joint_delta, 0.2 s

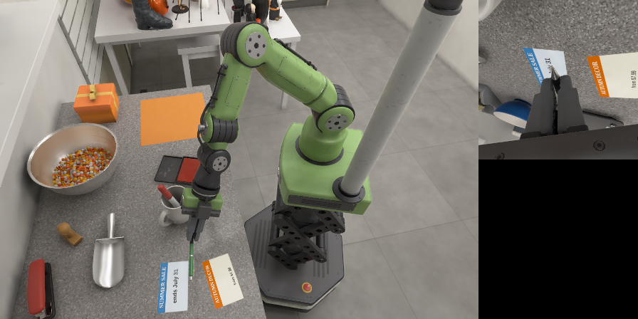R joints -13 44 37 117 6 -4 -77, 346 347 95, 19 52 -83, -90 -24 -36, 8. Torso joints 306. Camera 176 673 834, 9 -62 -78, -99 -16 0

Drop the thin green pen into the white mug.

R473448491522539477466498
